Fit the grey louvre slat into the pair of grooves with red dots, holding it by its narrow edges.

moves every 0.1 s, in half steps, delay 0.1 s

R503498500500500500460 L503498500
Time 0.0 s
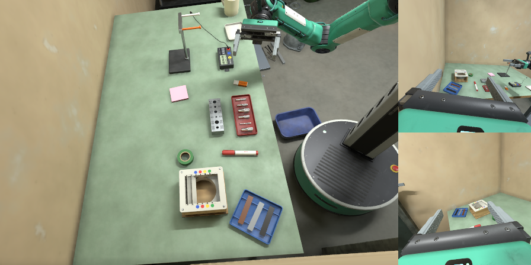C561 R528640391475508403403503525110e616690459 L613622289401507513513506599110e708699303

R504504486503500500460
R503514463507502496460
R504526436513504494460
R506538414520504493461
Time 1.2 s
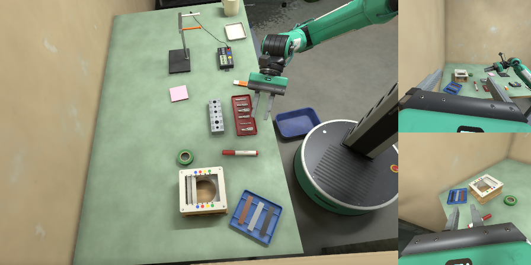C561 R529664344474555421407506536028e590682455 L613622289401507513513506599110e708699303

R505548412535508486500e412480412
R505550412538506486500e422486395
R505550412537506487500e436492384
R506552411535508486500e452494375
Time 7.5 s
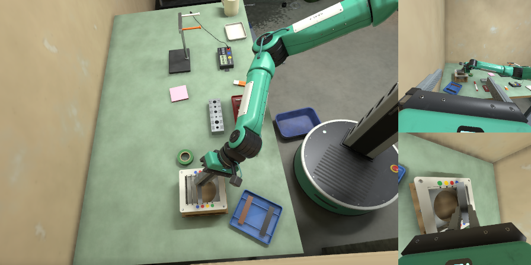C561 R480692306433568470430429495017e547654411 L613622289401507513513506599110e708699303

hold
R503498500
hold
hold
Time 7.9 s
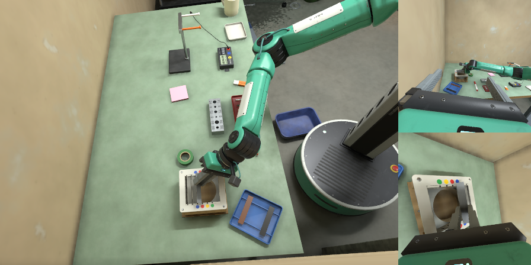C561 R479694306433568470429429495017e547654411 L613622289401507513513506599110e708699303

hold
hold
hold
R504496499
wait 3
R501502504503496500500
R501508507506494500500
R502510506506496500500
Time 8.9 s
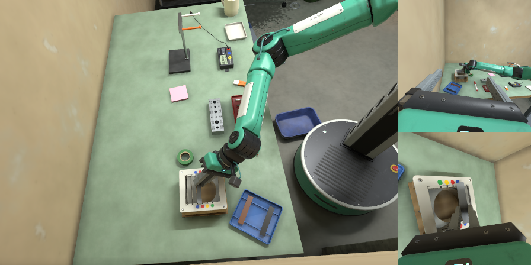C561 R480694306434569470430429494017e547654411 L613622289401507513513506599110e708699303

R503506503504498502500
R503504500504500502500
R503504500504500502500
R504502499
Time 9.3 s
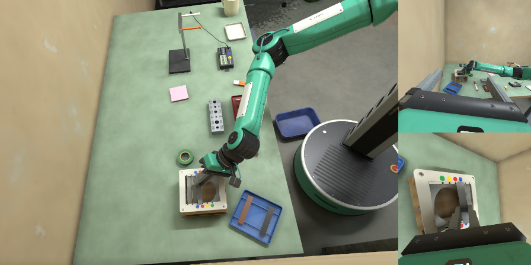C561 R479696307434569471430429490017e547654411 L613622289401507513513506599110e708699303

R506500498500498500500
R506502498496498498500
R506504500492500499500
R507504502493502501500
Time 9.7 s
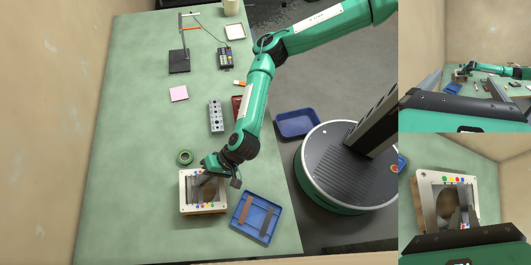C561 R480697307434569470430429490017e547655411 L613622289401507513513506599110e708699303

R510504502496504501500
R506500500497504500500
R506500500
R504498502500502500500
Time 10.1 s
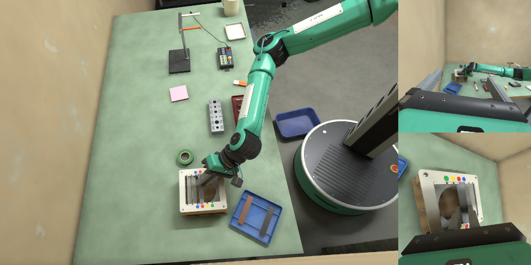C561 R481698307434568469430429494017e548656412 L613622289401507513513506599110e708699303

hold
hold
R506500500
R510504499
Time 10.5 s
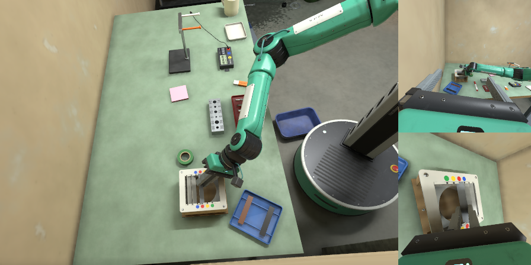C561 R481698307433568469430429495017e548656412 L613622289401507513513506599110e708699303

R511506501
R511506501
R510504502
R507502502
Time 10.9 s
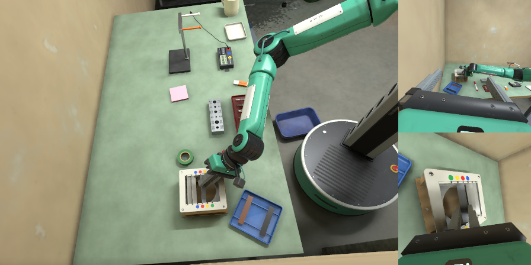C561 R483700307433568469430429495017e548657413 L613622289401507513513506599110e708699303

R506500500
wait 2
R503498500502500499510
R503498500502500499506
hold
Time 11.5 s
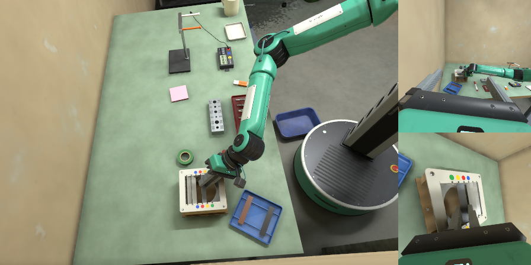C561 R483700307433568469430429495023e548657413 L613622289401507513513506599110e708699303

R504494502
R511488504
R519478507
R537450516
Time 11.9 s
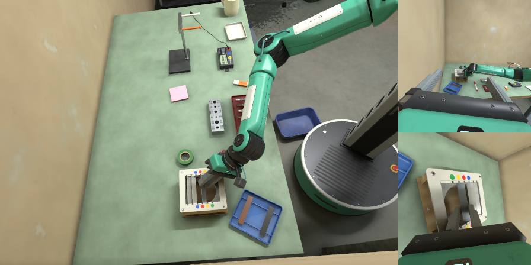C561 R484700307433568470430429495023e548657413 L613622289401507513513506599110e708699303

R551424523500500500537
R549414521
R537420516
R525434511
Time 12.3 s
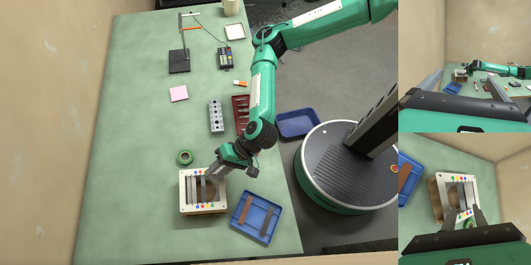C561 R492687311433568469430429495050e547653420 L613622289401507513513506599110e708699303

R516450507500500500500
R508472504
hold
hold
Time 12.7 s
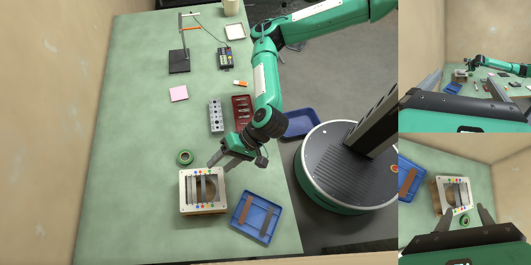C561 R496676313433568469430429495060e545649422 L613622289401507513513506599110e708699303

hold
hold
hold
hold
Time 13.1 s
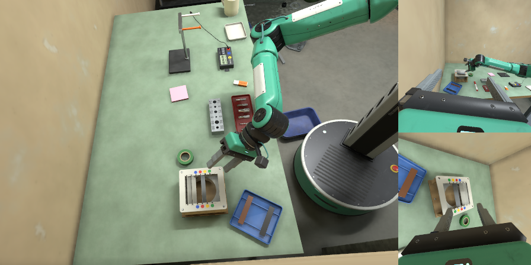C561 R496676313433568470430429495060e545649421 L613622289401507513513506599110e708699303

hold
hold
hold
hold
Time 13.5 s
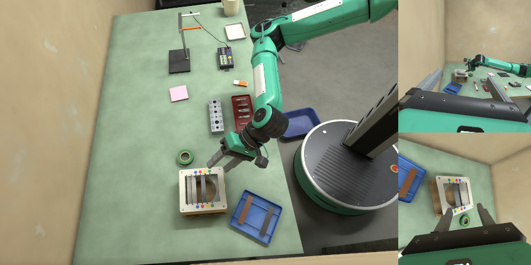C561 R496676313433568470430429495060e545649421 L613622289401507513513506599110e708699303

done
